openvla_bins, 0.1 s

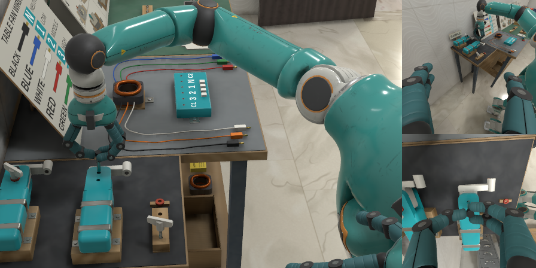R -205 47 1271, 0 81 59, 100 -4 6, 2, tips 0 -12 129, 12 9 131, -12 7 130. L 164 138 783, -67 1 74, 68 -39 62, 126, tips 0 75 145, 12 -74 147, -12 -74 147. Base. Camera 907, 0 -80 -60

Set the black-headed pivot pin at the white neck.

128 129 128 128 128 128 1 128 128 128 128 128 128 128 128 128 128 128 128 128 128 128 255 128 128 128 128 128 128 128 128 128 128 128 128
